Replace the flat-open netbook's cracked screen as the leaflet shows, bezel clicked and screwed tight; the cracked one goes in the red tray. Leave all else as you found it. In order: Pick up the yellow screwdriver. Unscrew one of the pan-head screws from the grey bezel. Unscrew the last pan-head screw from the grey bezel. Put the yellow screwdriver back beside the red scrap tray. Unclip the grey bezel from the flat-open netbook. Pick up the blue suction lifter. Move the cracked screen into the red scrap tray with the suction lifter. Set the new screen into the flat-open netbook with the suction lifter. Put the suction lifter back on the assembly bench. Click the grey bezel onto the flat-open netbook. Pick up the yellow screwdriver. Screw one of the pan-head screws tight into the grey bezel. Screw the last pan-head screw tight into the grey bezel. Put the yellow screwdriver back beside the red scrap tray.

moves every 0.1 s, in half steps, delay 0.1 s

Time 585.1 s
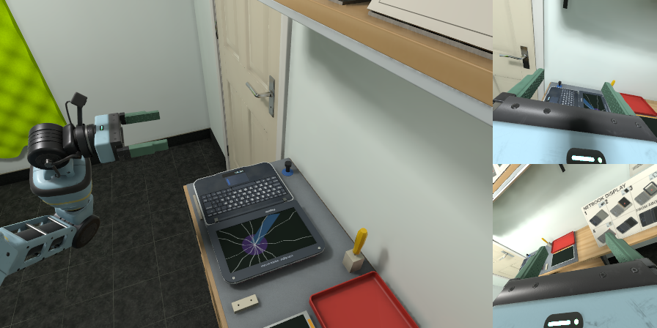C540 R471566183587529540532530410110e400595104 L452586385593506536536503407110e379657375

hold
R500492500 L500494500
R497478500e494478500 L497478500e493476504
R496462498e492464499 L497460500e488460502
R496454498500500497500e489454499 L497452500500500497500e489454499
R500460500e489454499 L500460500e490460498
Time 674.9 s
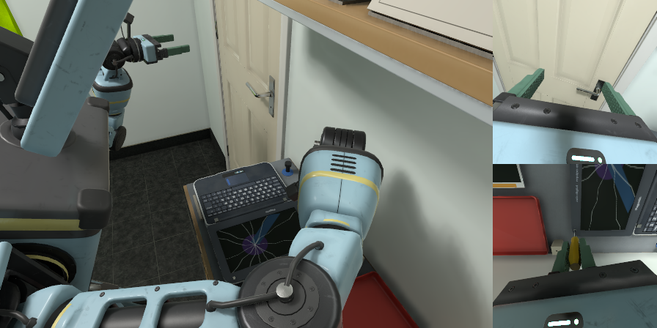C540 R538634353500600500444500583019e509577280 L444575493582506557557503418110e373645465

R499498502500610500500
R501500503501612503500
R502502501501612503500e499490504
R502500501501612503500
R501498503500612500500
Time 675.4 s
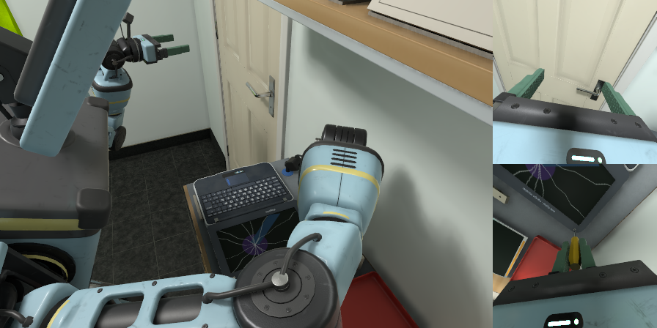C540 R538633353500600500541500591019e509574281 L444575493582506557557503418110e373645465

R502500501499614502500e496486505
R502498501501614503500
R503500499501614503500
R503500499499614502500e495484502
R501500498499612502500
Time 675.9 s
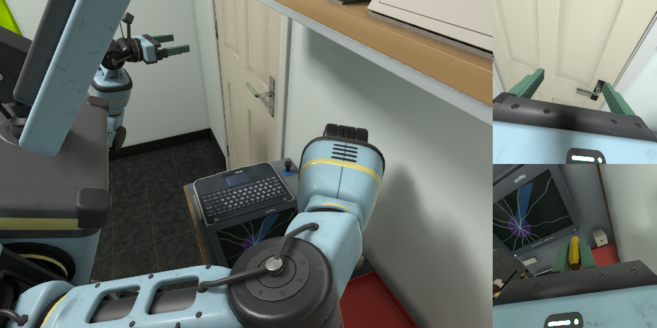C540 R539633353500600500600500507019e508571281 L444575493582506557557503418110e373645465

R500498500499614502500
R501498498499614502500
R501500498499612502500e494482504
R499502497499612502500
R498500499499612502500
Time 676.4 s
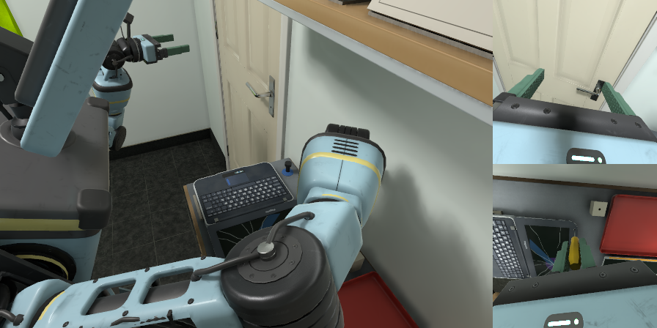C540 R539633353500600500562500421019e507566282 L444575493582506557557503418110e373645465

R500500500499614502500
R501502498499612502500e492478505
R499502497499612502500
R498502499499614502500
R497504501499606502500
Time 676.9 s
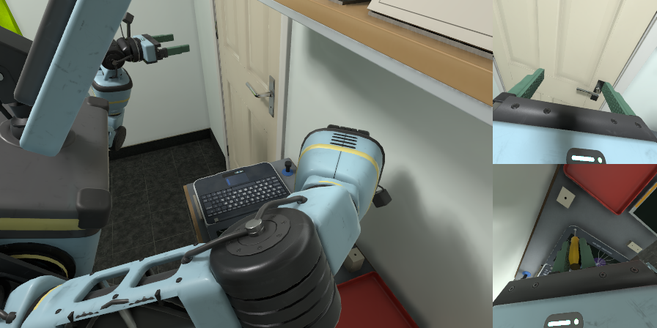C540 R539633352500600500461500408019e505561284 L444575493582506557557503418110e373645465

R497502501500566500500
R500500500500522500500
hold
R500500500500500500500
hold
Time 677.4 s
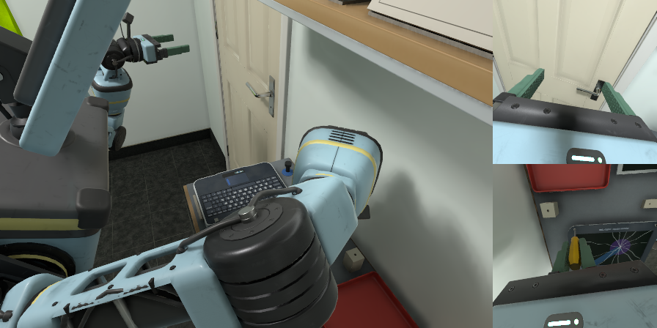C540 R538634352500600500414500448019e504559285 L444575493582506557557503418110e373645465

hold
R500504500
R500508500
hold
R500502500
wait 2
R500502500500452500500
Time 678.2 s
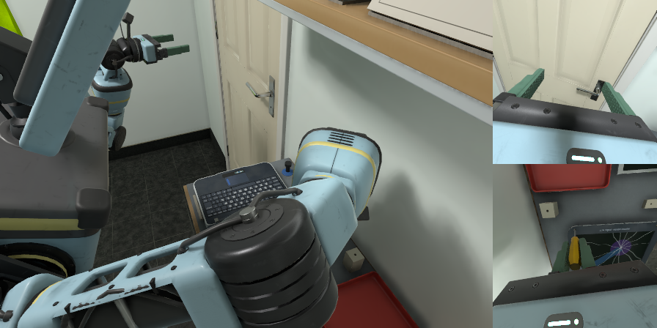C540 R538635352500600500414500448019e504560285 L444575493582506557557503418110e373645465

R502502501501404498500
R502502501501388498500e506518489
R502502501501386498500
R502502501501386498500
R502502501501384498500
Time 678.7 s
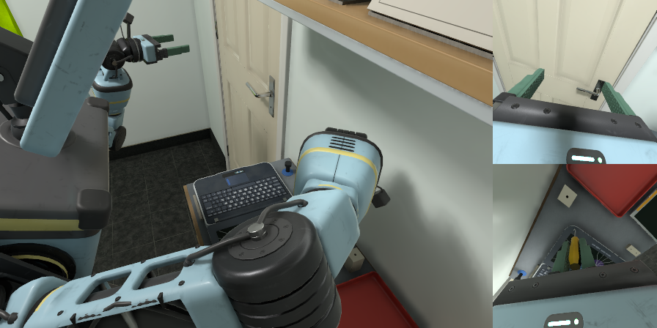C540 R538635352500600500477500403019e506563283 L444575493582506557557503418110e373645465

R502502501501384498500e505514498
R502502501501386498500
R501502503501386498500
R501502503501386498500
R501502503501386498500e502512494
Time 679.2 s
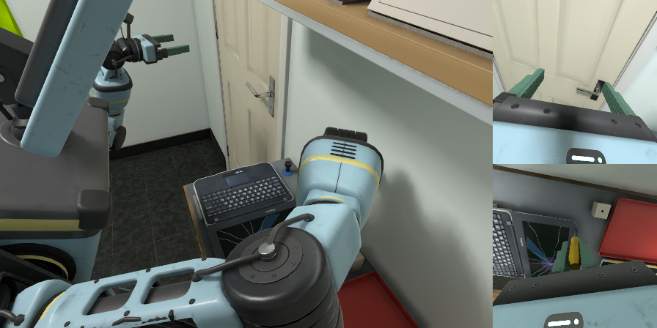C540 R538635353500600500568500427019e507568282 L444575493582506557557503418110e373645465

R501502503501386498500
R501502503501384496500
R500502500503386499500
R500502500503386499500e502508494
R499502502501384498500
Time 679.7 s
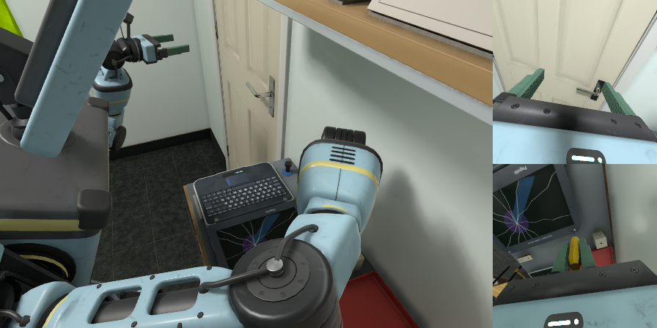C540 R538635353500600499593500537019e508572281 L444575493582506557557503418110e373645465

R499502502501384498500
R500502500501386498500
R498502499503388499500
R498502499503386499500e502508494
R500502500500386500500
